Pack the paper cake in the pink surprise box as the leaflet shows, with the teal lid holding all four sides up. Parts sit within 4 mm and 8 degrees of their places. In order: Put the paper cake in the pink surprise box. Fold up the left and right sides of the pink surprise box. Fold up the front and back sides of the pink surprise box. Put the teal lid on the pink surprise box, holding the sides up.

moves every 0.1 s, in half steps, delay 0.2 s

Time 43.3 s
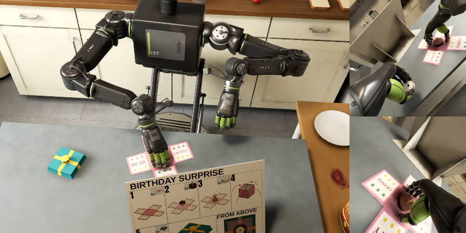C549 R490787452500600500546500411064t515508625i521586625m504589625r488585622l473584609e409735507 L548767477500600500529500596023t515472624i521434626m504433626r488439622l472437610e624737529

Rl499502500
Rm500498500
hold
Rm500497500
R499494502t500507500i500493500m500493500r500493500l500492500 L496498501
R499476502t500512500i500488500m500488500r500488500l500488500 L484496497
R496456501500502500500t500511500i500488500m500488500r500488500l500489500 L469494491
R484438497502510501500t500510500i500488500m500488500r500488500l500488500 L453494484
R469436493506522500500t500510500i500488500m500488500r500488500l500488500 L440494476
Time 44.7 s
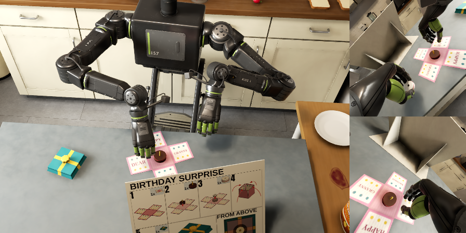C549 R479774449501600508519508402017t515531625i521562626m504564625r488562622l473563609e407727508 L529765469501600500529499596023t515472624i521434626m504433626r488439622l472437610e607748507

R432490484515552500500t500501500i500499500m500499500 L419490469
R430490481513550500500t500505499i500498499m500499500 L419492469
R430490481513550500500t500507498i500496499m500498500 L419498469
R430490483515550500500t499500500i500501500m500499500 L425508471
R432490484515552500500 L434516476
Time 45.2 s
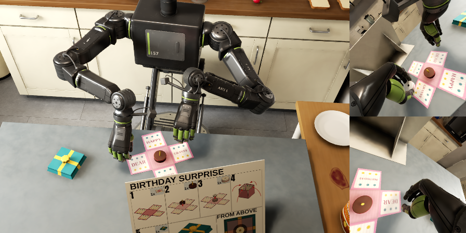C549 R461771444509598519472521406010t516535624i521558625m504561625r488561622l473563609e405724509 L507763459500600500529500596023t515472624i521434626m504433626r488439622l472437610e585749491

R434490482515552500500 L446522479
R436490483515548500500 L455524484500502500500
R447492488512538502500 L466520488
R462494493508528502500 L480512492e489498497
R480496496504516501500 L490506497e496498499
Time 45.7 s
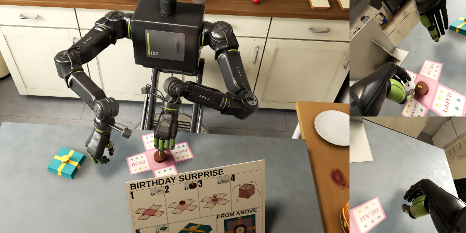C549 R443769439521594526434533432011t515534624i521560625m504560625r488561622l473563609e407722508 L492769453501600501530499595023t515472624i521434626m504433626r488439622l472437610e570751486

R496496501 L499500502
hold
hold
hold
hold
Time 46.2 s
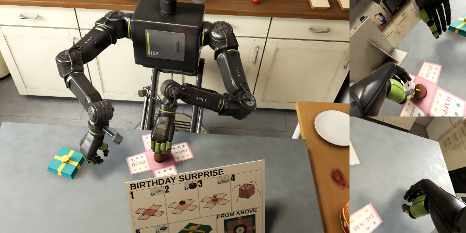C549 R440769438523594526428534440011t515534624i521560625m504560625r488561622l473563609e408721508 L490770452500600500530500595023t515472624i521434626m504433626r488439622l472437610e568751486

hold
hold
R504498501 L502498501i499505498
L504498501
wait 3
L498512508
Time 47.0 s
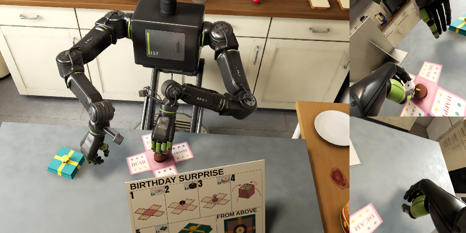C549 R440769438523594526428534440011t515534624i521560625m504560625r488561622l473563609e409721508 L490770452500600500530500595023t515472624i521434625m504433625r488439622l472437610e568751486

L498528512
L499532510
L500528506
L501526504
L501524502
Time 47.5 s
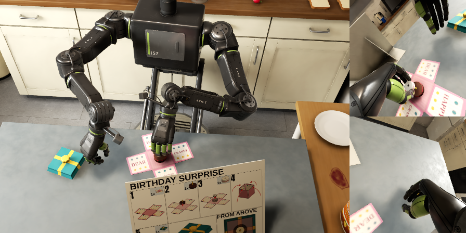C549 R440769438523594526428534440011t515534624i521560625m504560625r488561622l473563609e409721508 L490776454500600500530500595023t515472624i521434625m504433625r488439622l472437610e569754487

L499522502
L499520502
L501512502
hold
hold
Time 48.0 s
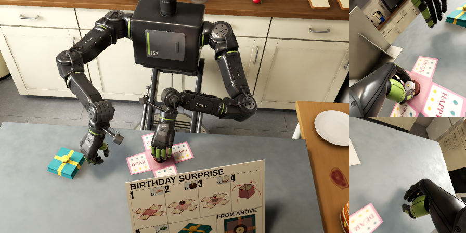C549 R440769438523594526428534440011t515534624i521560625m504560625r488561622l473563609e409721508 L490782454500600501530499595023t515472624i521434625m504433625r488439622l472437610e570758488

L499498502
L499502502
L499508502
L501508502
L501496502
hold
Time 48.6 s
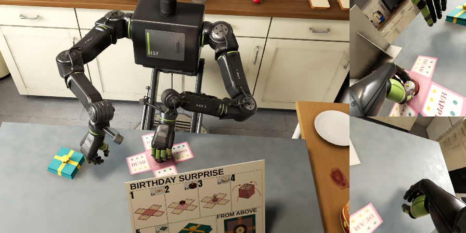C549 R440769438523594526428534440011t515534624i521560625m504560625r488561622l473563609e409721508 L490783454500600500530500595023t515472624i521434625m504433625r488439622l472437610e570758489

hold
hold
hold
hold
Lt500494499i500503500
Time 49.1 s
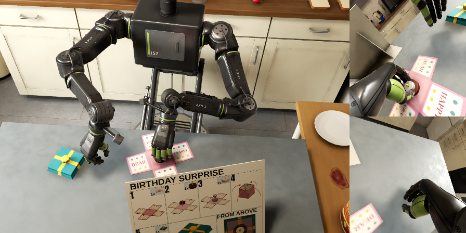C549 R440769438523594526428534440011t515534624i521560625m504560625r488561622l473563609e409721508 L490783454500600500530499595023t515472624i521434625m504433625r488439622l472437610e570758489

L502498501t500498500i500501500m500501500
Lt500501500i500499500m500499500r500499500l500499500
Lt500503500i500497500m500497500r500496500l500496500
Lt500505500i500495500m500495500r500494500l500494500
Lt500510500i500490500m500491500r500487500l500486500
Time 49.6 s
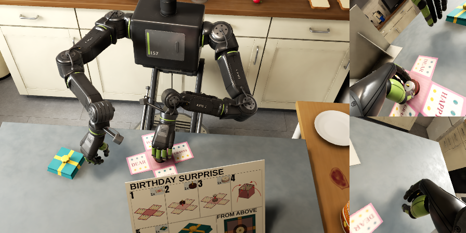C549 R440769438523594526428534440011t515534624i521560625m504560625r488561622l473563609e409721508 L490783454500600500530500595026t515473624i521433625m504432626r488439622l472436610e570758489

Lt500508500i500493500m500494500r500487500
L499498502t500505500
hold
hold
hold
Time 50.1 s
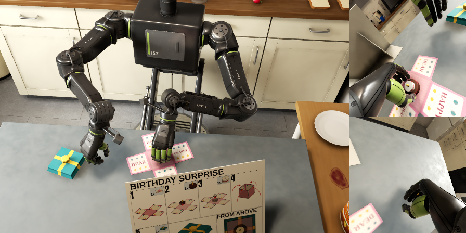C549 R440769438523594526428534440011t515534624i521560625m504560625r488561622l473563609e409721508 L490783454500600500530499595044t515483624i521424625m504424626r488423622l472422610e570758489

hold
R505500504 L501478502t500493500i500506500m500506500r500506500l500504500
R510502507 L501456502500498500500t500487500i500512500m500513500r500512500l500510500
R516504509 L505442506501490502500t500488500i500512500m500513500r500513500l500510500
R518506510 L510444507503480503500t500495500i500505500m500502500r500507500l500508500
R524508511 L520464510507466504500t501491498i500505499m500503499r500506500l500507500e490478491
R528510512 L528486512509454505500t500497500i500504500m500504500e500472492
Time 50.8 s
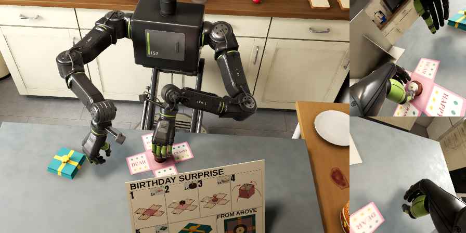C549 R442770439523594526428534440011t515534624i521560625m504560625r488561622l473563609e409722507 L490776454500600501527499596023t515472625i521434626m504435626r488433622l472430610e569755487

R531510514 L532500512511450505500t500497500m500505500e509466492
R533512516500498500500 L532504512511448505500t500493498i500505499m500502499e509466492
R533512516 L531504514511448503500t502479492i500512496m500506497e509466492
R531512516 L531504514511448503500t499501501i500499500m499500500e508466494
R529510513 L532504512511448505500t499508503m500499501e509468497
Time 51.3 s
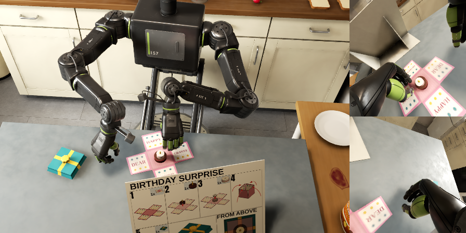C549 R449773442522594526428534440011t515534624i521560625m504560625r488561622l473563609e411723507 L497772457493599508487492599011t516466624i521440625m504440625r488439622l472437610e569748485

R526508512 L532504512511448505500e513468498
R520508510498500499500 L531504514511448505500e515468498
R516506509 L531504514511448505500e513474500
R510502507 L531504514511448505500e516472501
R507500504 L531504514511448505500e514476502
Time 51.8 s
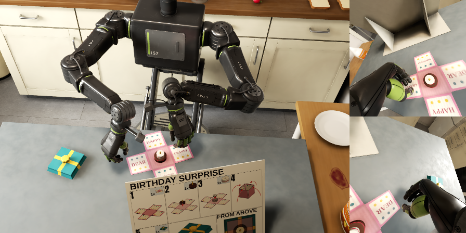C549 R457776445522594526428534439011t515534624i521560625m504560625r488561622l473563609e413725506 L505774460484598512444481580011t515466624i521440625m504440625r488439622l472437610e573739484

R505498504 L533504514511448505500e520476504
L531504514511450505500e517482505
L531506514511450505500e523480507
L529504515511450505500e523470507
L529506515510454503500e521472506
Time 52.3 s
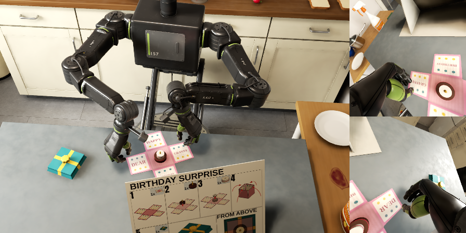C549 R459777446522594526428534439011t515534624i521560625m504560625r488561622l473563609e413725505 L514776463473596511414471543012t515466624i521440625m504440625r488439622l472437610e578733485

Re502498499 L522500511507462504500e519468508
L513500506505478504500e513478506
L505500504
hold
hold
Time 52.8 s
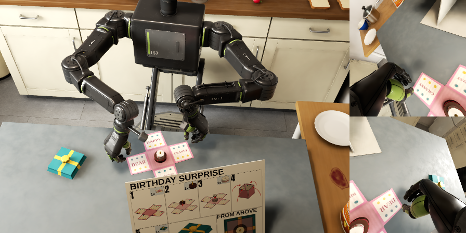C549 R459777445522594526428534439011t515534624i521560625m504560625r488561622l473563609e413725505 L520777466466594507406465506012t515466624i521440625m504440625r488439622l472437610e583726487

hold
hold
R499516502 L497516503501500498500e496494499
R502534501 L496532505e494490498
R502538501500502500500 L496538505e494490498
R502530501 L497532503e494490498
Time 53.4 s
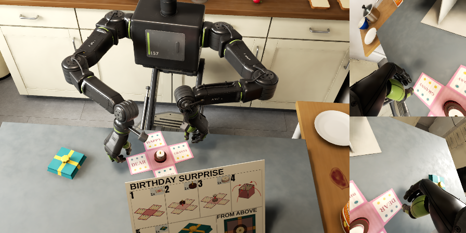C549 R459778445522594526428534439011t515534624i521560625m504560625r488561622l473563609e413726505 L520778466466594507406466506012t515466624i521440625m504440625r488439622l472437610e583725487

R501526502 L497526503e494498498
R501518502 L497516503
R499506502500500500500 L499508504
R499500502 L499502502
hold
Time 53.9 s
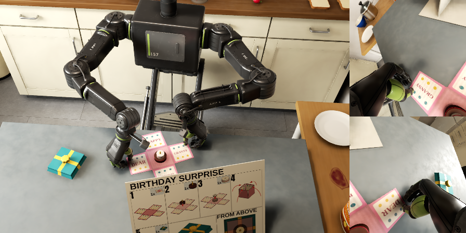C549 R459787445523594526428534440011t515534624i521560625m504560625r488561622l473563609e414731505 L519787466467594507406466506012t515466624i521440625m504440625r488439622l472437610e582724487

hold
hold
Ri500502501
hold
L498500501500498500500
Li501499501
L498500501500500500500
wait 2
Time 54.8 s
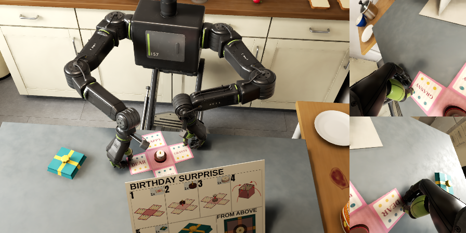C549 R459787445523594526428534440011t515534624i521559625m504560625r488561622l473563609e414731505 L519787466467594507406466505011t515467624i521441625m504440625r488439622l472437610e582724487

R507500504i500503500 L492498500
R513500506 L486498498i500498501
R513500506i500503501 L486498498
R509498505
Ri501500501 L494500498
R505498504 L494496498i500501499
